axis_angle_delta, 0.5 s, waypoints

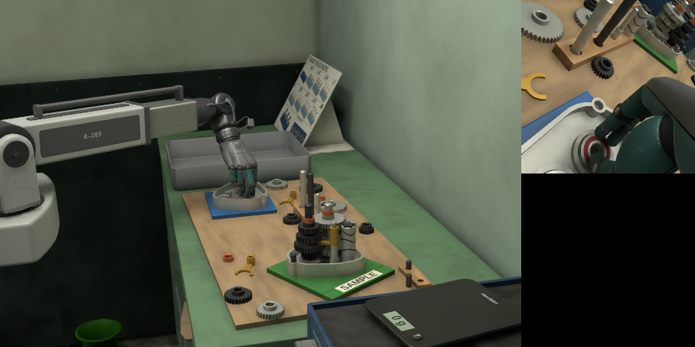R 613 231 61, -1 4 -100, 31 -95 -4, 16, tips 16 33 121, 24 64 123, 6 64 123, -9 31 78, -18 32 69. Base. Camera 305 -1556 695, 18 93 -31, 98 -20 -4

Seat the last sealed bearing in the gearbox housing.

position: 0.2 0.0 -0.1; rotation: -0.79 0.62 0.03 0.6; gripper: 2.5; thumb: -0.2 -1.0 0.4; index: 0.0 0.1 0.0; middle: 0.0 -0.1 0.0; ring: 0.0 0.0 -0.1; little: 0.1 0.1 0.0
base: 0.1 -0.1 0.0
